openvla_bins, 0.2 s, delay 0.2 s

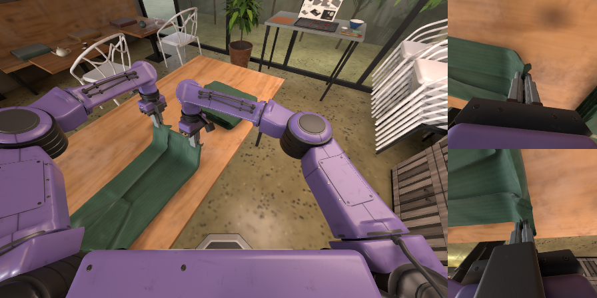R -118 -26 606, -8 68 73, 53 -60 61, 6. L -292 -115 669, -8 67 73, 52 -60 61, 8. Base. Head 0 54. Camera 591, 0 -58 -81

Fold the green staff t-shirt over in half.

121 128 110 127 127 129 16 121 128 110 126 126 129 15 128 128 128 128 128
